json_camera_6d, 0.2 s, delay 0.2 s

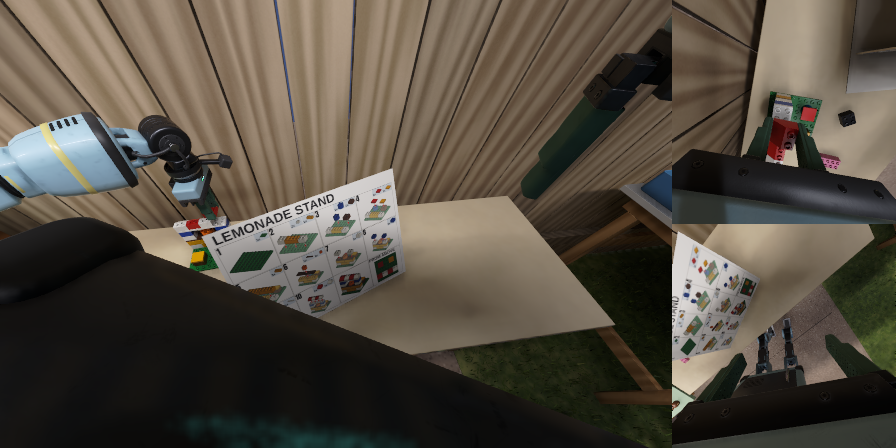R 223 -19 173, 0 62 79, 94 27 -21, 110. L -332 -38 600, 0 62 79, 16 77 -61, 31. Base. Head 20 52. Camera 1376, 0 -62 -79
{"right": {"position": [0.223, -0.019, 0.173], "rotation": [0.344, -0.739, 0.580, 0.939, 0.271, -0.213], "gripper": 0.110}, "left": {"position": [-0.332, -0.038, 0.600], "rotation": [0.987, -0.126, 0.099, 0.160, 0.775, -0.612], "gripper": 0.031}, "base": [0.000, 0.000, 0.000], "head": [0.351, 0.906]}

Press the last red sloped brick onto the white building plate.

{"right": {"position": [0.223, -0.019, 0.173], "rotation": [0.344, -0.738, 0.580, 0.939, 0.271, -0.212], "gripper": 0.110}, "left": {"position": [-0.326, -0.036, 0.610], "rotation": [0.980, -0.157, 0.124, 0.199, 0.770, -0.607], "gripper": 0.000}, "base": [0.000, 0.000, 0.000], "head": [0.350, 0.906]}
